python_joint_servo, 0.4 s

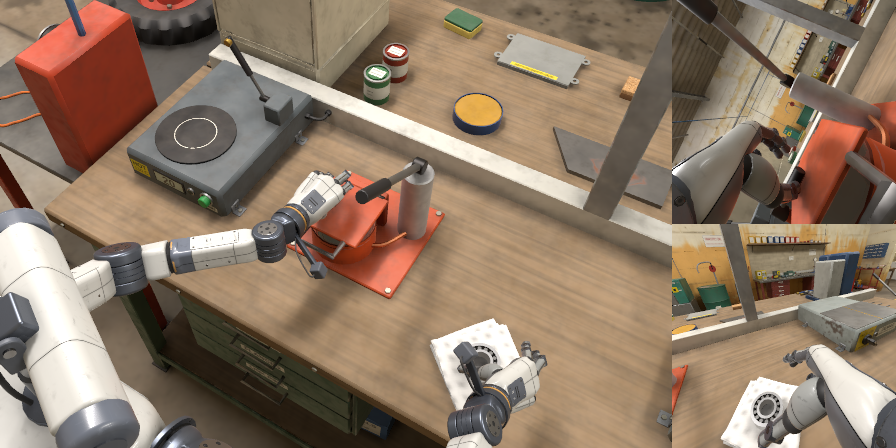R joints 41 86 -62 97 -139 19 -77, 513 -407 140, 51 43 -75, 72 -69 9, 96, tips 15 -13 123, 24 105 125, 6 106 126, -10 40 66, -22 39 60. L joints 56 10 -65 65 -23 -46 53, 681 25 145, 70 24 -67, -71 38 -59, 42, tips 15 -17 124, 24 -73 125, 6 -73 125, -10 -40 66, -21 -39 59. Torso joints 656. Camera -48 -449 1188, 51 33 -80, 52 -85 -2
right.servo_j([0.719, 1.507, -1.078, 1.690, -2.431, 0.334, -1.349])
right.gripper.move(0.096)
right.move_thumb(0.015, -0.013, 0.123)
right.move_index(0.024, 0.105, 0.125)
right.move_middle(0.006, 0.106, 0.126)
right.move_ring(-0.010, 0.040, 0.066)
right.move_little(-0.022, 0.039, 0.060)
left.servo_j([0.973, 0.170, -1.138, 1.136, -0.403, -0.811, 0.928])
left.gripper.move(0.042)
left.move_thumb(0.015, -0.017, 0.124)
left.move_index(0.024, -0.073, 0.125)
left.move_middle(0.006, -0.073, 0.125)
left.move_ring(-0.010, -0.040, 0.066)
left.move_little(-0.021, -0.039, 0.059)
torso.move(0.656)

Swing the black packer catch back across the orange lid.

right.servo_j([0.718, 1.509, -1.078, 1.694, -2.434, 0.334, -1.345])
right.move_index(0.024, 0.106, 0.124)
right.move_middle(0.006, 0.106, 0.125)
right.move_little(-0.021, 0.039, 0.060)
left.servo_j([0.945, 0.219, -1.133, 1.266, -0.391, -0.877, 0.899])
left.gripper.move(0.036)
left.move_thumb(0.018, -0.024, 0.124)
left.move_index(0.024, -0.077, 0.125)
left.move_middle(0.006, -0.077, 0.125)
left.move_ring(-0.010, -0.040, 0.065)
left.move_little(-0.020, -0.038, 0.059)
